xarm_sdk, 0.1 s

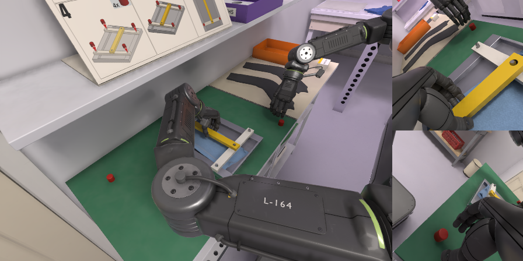R 379 -207 51, 0 0 -100, -10 99 0, 36, tips 12 15 105, 17 64 105, 4 63 105, -11 64 103, -24 65 92. L 533 35 47, -4 0 -100, 9 100 0, 23, tips 13 -17 105, 18 -54 106, 4 -53 106, -11 -51 102, -23 -48 92. Base. Camera 234 429 522, 50 -53 -69, -76 -65 -6
right.set_servo_cartesian([379.2, -206.5, 51.5, -179.7, 0.0, -174.2])
right.set_gripper_position(383)
right.move_thumb(12.2, 14.6, 104.9)
right.move_index(17.2, 63.9, 104.9)
right.move_middle(3.8, 63.2, 104.8)
right.move_ring(-10.5, 64.3, 102.6)
right.move_little(-23.6, 65.4, 91.6)
left.set_servo_cartesian([532.8, 34.7, 47.0, -180.0, -2.4, 174.6])
left.set_gripper_position(246)
left.move_thumb(12.5, -17.3, 105.0)
left.move_index(18.1, -53.5, 105.7)
left.move_middle(3.5, -53.0, 105.7)
left.move_ring(-10.8, -51.4, 102.5)
left.move_little(-23.2, -48.3, 91.9)
base.move(0.0, 0.0, 0.0)

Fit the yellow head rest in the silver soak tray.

right.set_servo_cartesian([369.8, -192.3, 38.8, -180.0, 0.1, -174.2])
right.set_gripper_position(388)
right.move_thumb(12.2, 14.2, 104.9)
right.move_little(-23.4, 65.1, 91.4)
left.set_servo_cartesian([546.6, 34.8, 57.2, -179.9, -1.8, 179.1])
left.set_gripper_position(317)
left.move_thumb(12.5, -13.3, 105.0)
left.move_index(18.1, -58.5, 105.7)
left.move_middle(3.5, -58.0, 105.7)
left.move_ring(-10.8, -56.4, 102.4)
left.move_little(-23.2, -54.3, 91.9)
base.move(0.1, 0.0, 0.0)
